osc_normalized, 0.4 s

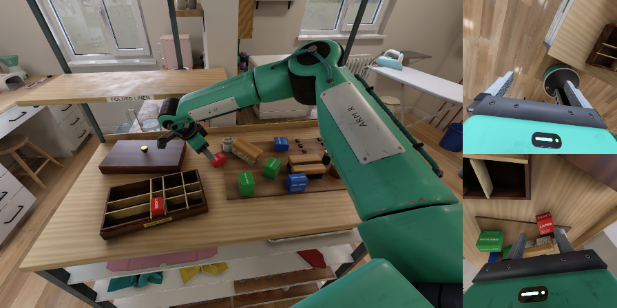R 679 -160 101, 14 -44 -89, 98 19 6, 59. L 513 439 267, 0 0 -100, 0 -100 0, 110. Base. Head -23 39. Camera 135 -31 542, 71 -30 -63, -38 -92 0

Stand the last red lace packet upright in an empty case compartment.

[0.116, -0.137, -0.090, -0.220, -0.027, 0.037, -0.08, 0.000, 0.000, 0.000, 0.000, 0.000, 0.000, -1.00, 0.000, 0.000, 0.000, 0.000, 0.000]
